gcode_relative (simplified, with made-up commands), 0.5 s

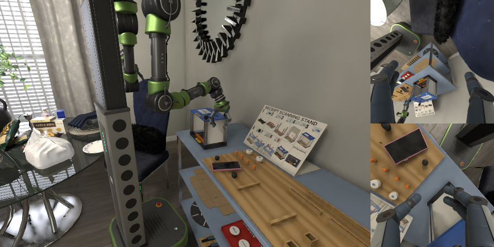R 415 -240 204, -4 5 -100, -54 84 7, 43, tips 0 -31 146, 12 30 147, -12 29 147. L 242 562 392, 16 -29 -94, 88 48 0, 126, tips 0 75 145, 12 -74 147, -12 -74 147. Base. Camera -306 -955 582, 52 78 -34, 83 -56 -2

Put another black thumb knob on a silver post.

T1 G91 G1 X-36.5 Y-36.5 Z-87.9 A0.6 B-0.4 C-2.4 S43.0
